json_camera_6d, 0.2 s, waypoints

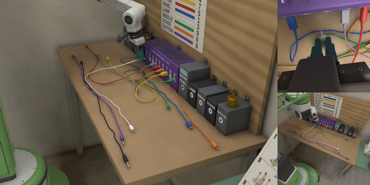R 9 -179 1651, 18 82 54, 44 42 -79, 12. Base. Camera 1553, -2 -88 -48
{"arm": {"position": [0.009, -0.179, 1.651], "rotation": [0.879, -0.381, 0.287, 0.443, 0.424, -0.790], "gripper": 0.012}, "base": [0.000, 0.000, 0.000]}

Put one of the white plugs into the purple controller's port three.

{"arm": {"position": [0.031, -0.163, 1.656], "rotation": [0.903, -0.362, 0.233, 0.385, 0.436, -0.814], "gripper": 0.000}, "base": [0.000, 0.000, 0.000]}
